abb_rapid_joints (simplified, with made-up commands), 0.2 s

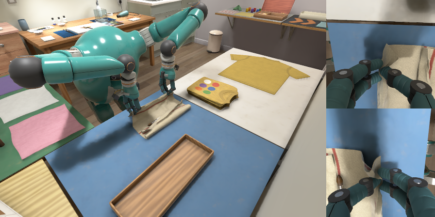R joints 136 71 -91 130 -76 77 86, 395 -124 52, 0 1 -100, -100 0 0, 0, tips 0 -8 145, 12 4 146, -12 3 146. L joints 148 64 -105 127 -71 68 86, 398 98 52, -1 -1 -100, 100 1 -1, 0, tips 0 7 145, 12 -4 146, -12 -4 146. Torso joints 310. Base. Camera 942 -475 576, -55 55 -63, 71 70 -1
T_ROB_R: MoveAbsJ [136.0,70.6,-91.3,130.4,-75.5,77.0,86.0], v10, fine, tool0;
T_ROB_R: g_MoveTo 0.0;
T_ROB_R: Set_thumb [0.0,-7.9,144.8];
T_ROB_R: Set_index [11.5,3.5,145.6];
T_ROB_R: Set_middle [-11.5,3.2,145.8];
T_ROB_L: MoveAbsJ [148.4,63.7,-105.3,126.8,-70.5,68.1,85.7], v10, fine, tool0;
T_ROB_L: g_MoveTo 0.0;
T_ROB_L: Set_thumb [0.0,7.4,145.4];
T_ROB_L: Set_index [11.5,-4.5,146.0];
T_ROB_L: Set_middle [-11.5,-3.7,146.2];
Set_torso [309.9];
Set_base [0.0,0.0,0.0];

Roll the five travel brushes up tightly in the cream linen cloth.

T_ROB_R: MoveAbsJ [136.1,70.7,-91.1,129.1,-74.8,77.7,84.7], v30, fine, tool0;
T_ROB_R: Set_thumb [0.0,12.0,134.1];
T_ROB_R: Set_index [11.5,-10.4,138.6];
T_ROB_R: Set_middle [-11.5,-12.1,138.1];
T_ROB_L: MoveAbsJ [148.3,63.8,-105.1,125.7,-69.7,69.0,84.4], v30, fine, tool0;
T_ROB_L: Set_thumb [0.0,-14.4,133.5];
T_ROB_L: Set_index [11.5,11.0,138.5];
T_ROB_L: Set_middle [-11.5,12.1,137.8];
